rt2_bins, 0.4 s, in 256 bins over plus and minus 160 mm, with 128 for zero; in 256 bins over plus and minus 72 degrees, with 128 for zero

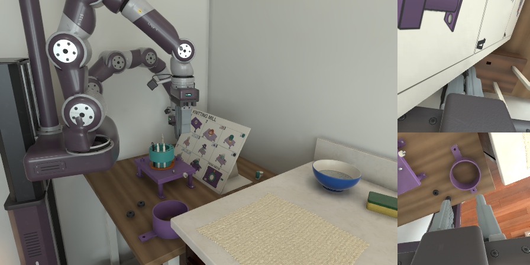R 329 -233 353, 0 0 -100, 1 -100 0, 36. L 499 360 103, 2 -4 -100, -97 -24 -1, 7. Base. Camera 84 -978 599, 35 88 -32, 93 -37 1

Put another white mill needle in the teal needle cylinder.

0 128 128 128 128 128 128 156 128 128 141 128 128 128 255 128 128 128
